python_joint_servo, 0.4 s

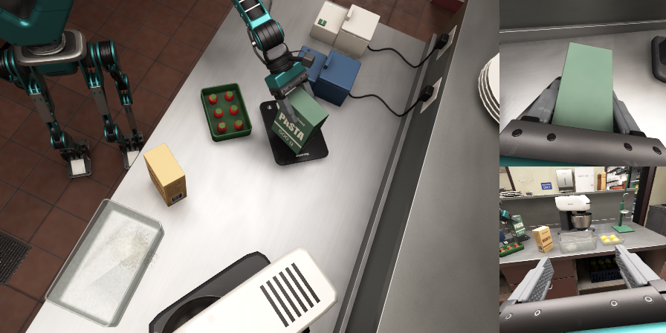R joints 0 37 50 124 -70 79 -38, 372 -337 290, 68 73 -7, 73 -67 12, 94. L joints -15 83 27 85 -118 55 26, 482 670 192, 67 38 -64, 50 -87 1, 63. Torso joints 236. Camera 938 316 1051, -35 20 -92, 22 97 12
right.servo_j([0.001, 0.648, 0.865, 2.156, -1.223, 1.383, -0.669])
right.gripper.move(0.094)
left.servo_j([-0.267, 1.452, 0.476, 1.479, -2.051, 0.953, 0.456])
left.gripper.move(0.063)
torso.move(0.236)

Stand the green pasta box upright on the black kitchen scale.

right.servo_j([-0.002, 0.645, 0.867, 2.156, -1.222, 1.384, -0.672])
left.servo_j([-0.313, 1.323, 0.565, 1.448, -2.111, 0.925, 0.354])
left.gripper.move(0.059)
